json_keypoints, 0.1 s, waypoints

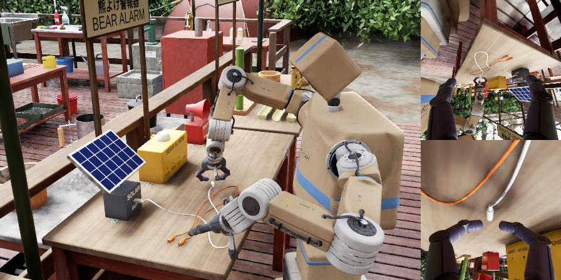R 384 -331 22, 5 -50 -86, 100 10 0, 26, tips 0 -21 130, 0 21 130. L 377 253 161, 16 -76 -63, 98 21 0, 126, tips 0 75 146, 0 -74 147. Base. Camera 416 1303 811, -1 -93 -35, -100 2 -1
{"right": {"points": [378.6, -270.7, 125.4, 361.5, -333.1, 21.7, 407.2, -328.6, 21.6], "thumb": [0.0, -21.5, 130.2], "index": [0.0, 21.1, 130.5]}, "left": {"points": [358.0, 344.1, 235.8, 448.9, 267.9, 160.5, 306.0, 237.4, 160.6], "thumb": [0.0, 74.6, 146.0], "index": [0.0, -74.0, 146.6]}, "base": [0.0, 0.0, 0.000]}

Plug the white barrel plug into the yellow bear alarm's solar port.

{"right": {"points": [377.6, -270.9, 116.8, 359.6, -332.6, 12.9, 405.5, -328.4, 12.6], "thumb": [0.0, -21.6, 130.3], "index": [0.0, 21.4, 130.8]}, "left": {"points": [358.2, 343.4, 236.3, 448.6, 266.8, 160.8, 305.5, 237.5, 160.4]}, "base": [-0.4, -0.5, -0.001]}
